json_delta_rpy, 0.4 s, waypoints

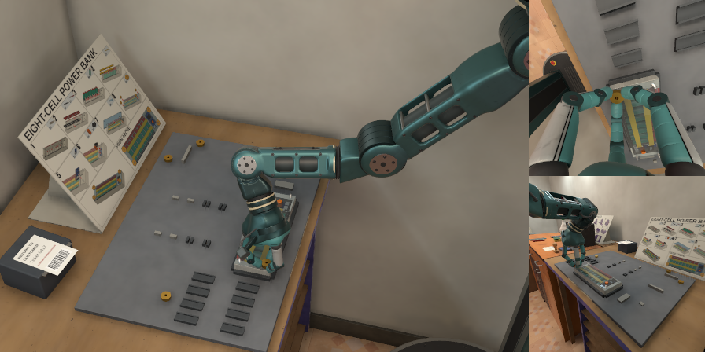R 500 181 59, 0 0 -100, 75 -67 0, 16, tips 0 -16 152, 14 8 153, -14 8 152. Base. Camera 183 1149 1267, 23 -69 -68, -95 -31 0

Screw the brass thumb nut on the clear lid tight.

{"arm": {"position": {"x": 0.2, "y": 0.8, "z": 0.4}, "rotation": {"roll": -0.2, "pitch": -0.1, "yaw": -56.1}, "grip": 0.01, "thumb": {"thumb_x": 0.0, "thumb_y": 10.2, "thumb_z": -4.4}, "index": {"index_x": -14.0, "index_y": -10.0, "index_z": -8.0}, "middle": {"middle_x": 11.4, "middle_y": -6.4, "middle_z": -6.3}}, "base": {"forward": 0.1, "left": 0.0, "turn_left": 0.0}}
